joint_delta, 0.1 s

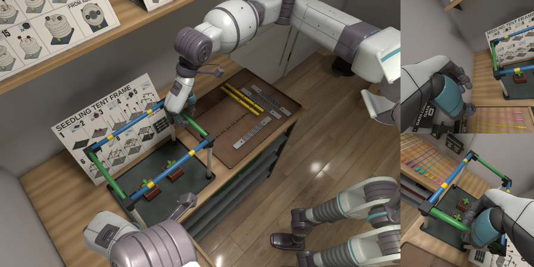R joints 92 62 -75 113 85 -72 5, 618 -241 307, -17 -15 -97, 68 70 -23, 9, tips 21 45 153, 33 74 154, 9 74 154. L joints 142 53 -123 112 85 -50 41, 698 200 437, 0 0 -100, -94 34 0, 36, tips 21 -30 154, 34 -86 155, 9 -86 154. Torso joints 535. Base. Camera 532 303 1003, 4 -57 -82, -100 -6 -1

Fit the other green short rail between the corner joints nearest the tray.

R496500499500496504500491t504535485i497483494m499483492 L500500500500500500500499t500501500i500499500m499500500 B500500500
